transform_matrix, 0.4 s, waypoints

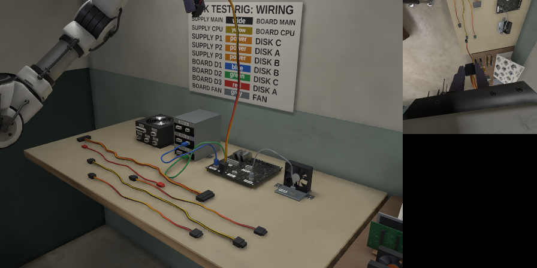R 586 -319 543, 7 -28 -96, 99 13 4, 24. Base. Camera 29 -907 549, 66 67 -34, 71 -70 0
matrix: -0.114 0.991 0.075 0.586 0.950 0.131 -0.284 -0.319 -0.291 0.039 -0.956 0.543; gripper: 0.024
base: 0.000 0.000 0.000

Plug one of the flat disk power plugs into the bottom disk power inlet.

matrix: 0.043 0.978 0.203 0.635 0.978 0.000 -0.207 -0.255 -0.203 0.207 -0.957 0.533; gripper: 0.000
